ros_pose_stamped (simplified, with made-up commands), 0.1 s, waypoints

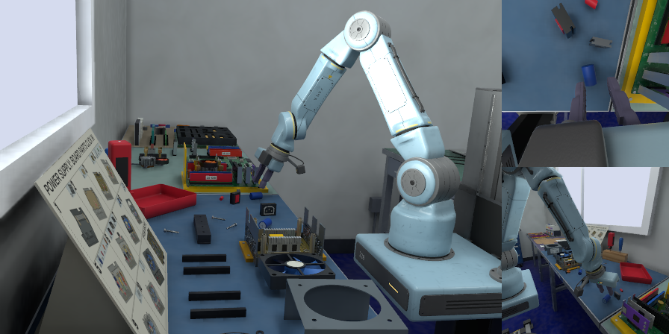R 397 -327 53, 39 -8 -92, 29 -93 21, 30. Base. Camera 693 1067 411, -18 -96 -21, -98 17 6
pose: {position: {x: 0.3974, y: -0.3269, z: 0.0527}, orientation: {x: 0.965, y: 0.165, z: 0.187, w: 0.076}}
gripper: {position: 0.0297}
base: {forward: 0.0000, left: 0.0000, turn_left: 0.000}

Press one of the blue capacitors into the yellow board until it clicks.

pose: {position: {x: 0.3976, y: -0.3268, z: 0.0273}, orientation: {x: 0.963, y: 0.178, z: 0.188, w: 0.073}}
base: {forward: 0.0000, left: 0.0002, turn_left: 0.000}
